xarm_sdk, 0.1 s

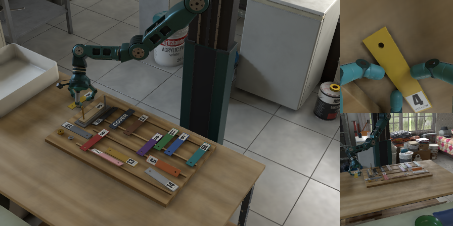R 364 -418 -2, 0 0 -100, -92 -39 0, 40, tips 0 -28 136, 26 15 136, -24 14 136. Base. Camera 1652 707 1326, -69 -35 -64, -48 88 3
arm.set_servo_cartesian([363.7, -418.4, -2.0, 179.9, 0.2, -66.8])
arm.set_gripper_position(233)
arm.move_thumb(0.0, -27.6, 136.3)
arm.move_index(26.2, 15.1, 136.1)
arm.move_middle(-24.0, 13.9, 136.0)
base.move(0.0, 0.0, 0.0)

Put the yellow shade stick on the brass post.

arm.set_servo_cartesian([363.4, -418.1, -3.4, 179.8, 0.4, -66.8])
arm.set_gripper_position(147)
arm.move_thumb(0.0, -24.6, 134.6)
arm.move_index(20.8, 12.2, 133.6)
arm.move_middle(-20.0, 11.4, 134.1)
